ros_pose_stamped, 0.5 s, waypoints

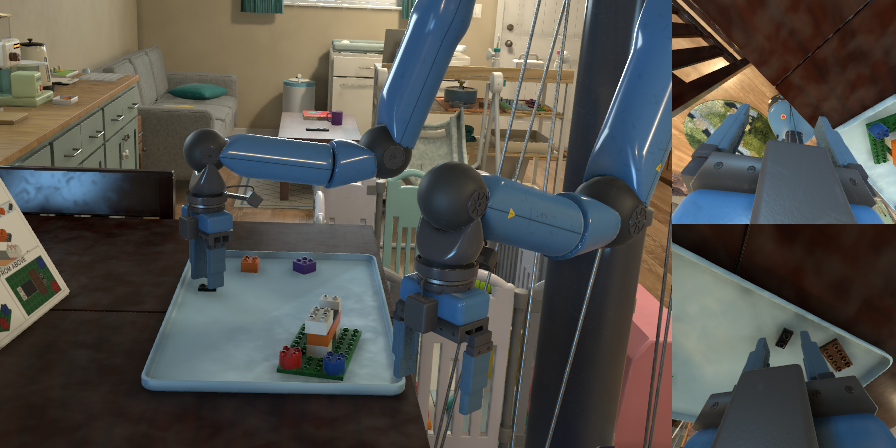R 481 -378 31, 0 0 -100, -1 -100 0, 46. L 536 217 100, 0 0 -100, 0 -100 0, 94. Base. Camera 1182 784 547, -62 -73 -29, -77 64 4
right_pose: {position: {x: 0.4815, y: -0.3783, z: 0.0314}, orientation: {x: -1.000, y: 0.004, z: 0.001, w: 0.000}}
right_gripper: {position: 0.0458}
left_pose: {position: {x: 0.5359, y: 0.2174, z: 0.1000}, orientation: {x: 1.000, y: 0.000, z: -0.001, w: 0.000}}
left_gripper: {position: 0.0940}
base: {forward: 0.0000, left: 0.0000, turn_left: 0.000}

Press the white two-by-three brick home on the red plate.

right_pose: {position: {x: 0.4817, y: -0.3783, z: 0.0337}, orientation: {x: -0.983, y: -0.182, z: 0.001, w: 0.000}}
left_pose: {position: {x: 0.5360, y: 0.2174, z: 0.1000}, orientation: {x: 1.000, y: 0.000, z: -0.001, w: 0.000}}
base: {forward: 0.0002, left: 0.0001, turn_left: 0.000}
